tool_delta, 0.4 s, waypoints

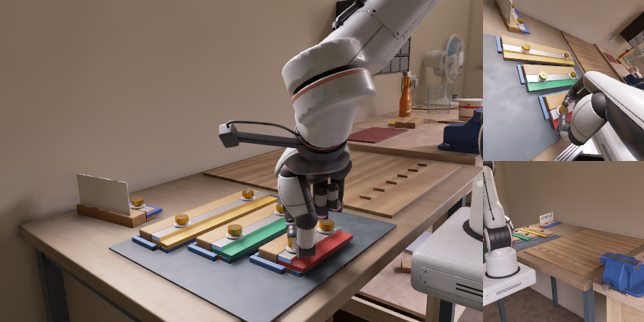R 76 284 580, 1 100 -1, 1 1 100, 7, tips 21 45 154, 26 83 156, 9 65 88, -14 61 79, -32 60 71. Camera 317, -1 24 97, 100 4 0

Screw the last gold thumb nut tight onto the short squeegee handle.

R499500501500500521493t507518492i503485493m500499500r500501499l501500501
